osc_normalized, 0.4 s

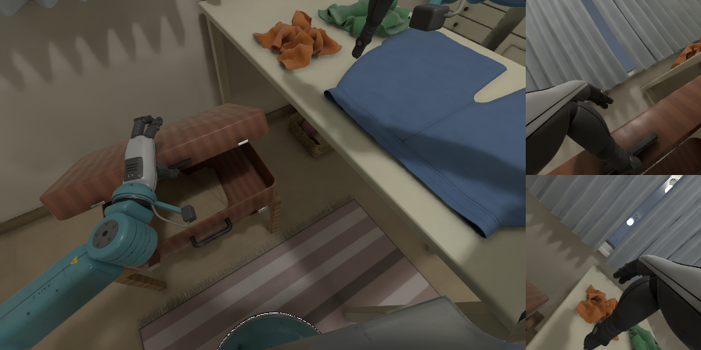R 608 -244 954, 47 14 -87, 83 26 49, 96, tips 15 -12 123, 22 106 124, 4 106 125. L 591 116 746, 73 -20 -65, -67 -7 -74, 96, tips 15 10 122, 21 -106 124, 4 -107 125. Base. Head -14 58. Camera 242 -17 1124, 51 -13 -85, -24 -97 0

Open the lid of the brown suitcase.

[0.000, 0.000, 0.000, 0.000, 0.000, 0.000, -1.00, 0.000, 0.000, 0.000, 0.000, 0.000, 0.000, 0.000, 0.000, 0.000, 0.221, 0.064, 0.221, -0.068, 0.211, 0.004, -1.00, 0.000, 0.000, 0.000, 0.000, 0.000, 0.000, 0.000, 0.000, 0.000, 0.000, 0.000, 0.000, 0.000, 0.000]
